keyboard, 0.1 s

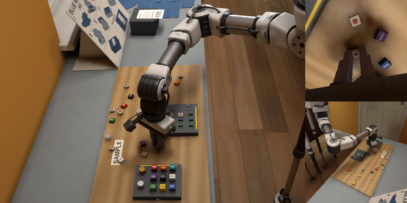R -60 854 747, 0 100 0, -74 0 68, 14. Base. Camera 885, -6 67 74, 100 9 0

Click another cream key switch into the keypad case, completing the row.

> x14
